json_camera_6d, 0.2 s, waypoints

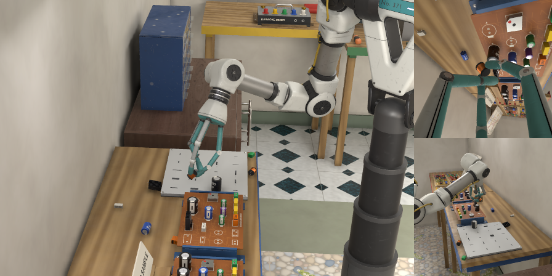R -37 90 1809, -33 94 -9, 71 19 -68, 21, tips 0 23 184, 14 3 202, -14 4 203. Base. Camera 1033, 2 -89 -45
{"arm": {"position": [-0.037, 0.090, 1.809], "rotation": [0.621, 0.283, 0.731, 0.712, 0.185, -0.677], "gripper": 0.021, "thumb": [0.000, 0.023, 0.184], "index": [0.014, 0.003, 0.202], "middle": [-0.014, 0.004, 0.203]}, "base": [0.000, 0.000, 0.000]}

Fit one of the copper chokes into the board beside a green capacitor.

{"arm": {"position": [-0.001, 0.116, 1.762], "rotation": [0.857, 0.230, 0.460, 0.476, -0.014, -0.879], "gripper": 0.007, "thumb": [0.000, 0.023, 0.184], "index": [-0.003, 0.002, 0.197], "middle": [0.005, 0.000, 0.198]}, "base": [0.000, 0.000, 0.000]}
